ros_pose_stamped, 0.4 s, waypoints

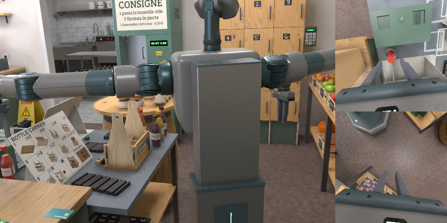R 491 -489 155, 0 0 -100, 98 20 0, 30. L 352 900 229, 0 -1 -100, 94 -35 0, 66. Base. Camera -1143 300 724, 96 -10 -28, -12 -99 -5
right_pose: {position: {x: 0.4913, y: -0.4889, z: 0.1548}, orientation: {x: 0.633, y: 0.774, z: -0.001, w: 0.001}}
right_gripper: {position: 0.0299}
left_pose: {position: {x: 0.3521, y: 0.9002, z: 0.2290}, orientation: {x: 0.822, y: 0.569, z: -0.005, w: 0.005}}
left_gripper: {position: 0.0663}
base: {forward: 0.0000, left: 0.0000, turn_left: 0.000}

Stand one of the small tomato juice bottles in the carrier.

right_pose: {position: {x: 0.4912, y: -0.4891, z: 0.1548}, orientation: {x: 0.633, y: 0.774, z: -0.001, w: 0.001}}
left_pose: {position: {x: 0.3521, y: 0.9009, z: 0.1730}, orientation: {x: 0.820, y: 0.573, z: 0.002, w: 0.000}}
base: {forward: 0.0001, left: 0.0000, turn_left: 0.000}
